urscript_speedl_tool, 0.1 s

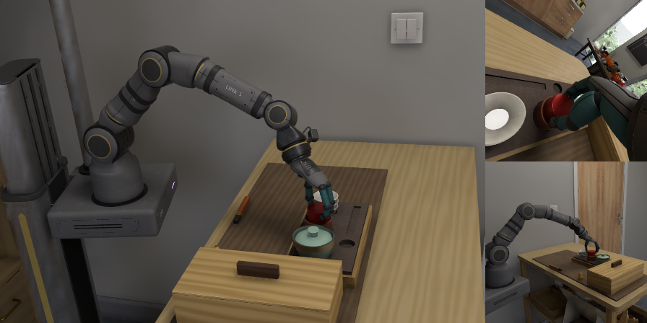R 108 668 1162, 1 100 0, 50 0 -86, 41, tips 13 12 104, 17 66 105, 4 65 105. Base. Camera 767, -4 42 91, 100 8 0

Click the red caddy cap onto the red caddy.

speedl(in_tool([0.000, 0.000, 0.000, 0.00, 0.00, 0.00]), a=5)
rq_move(172)
set_thumb([-0.014, -0.115, 0.036])
set_index([0.004, 0.079, 0.019])
set_middle([-0.003, 0.037, 0.007])
set_base([0.000, 0.000, 0.00])
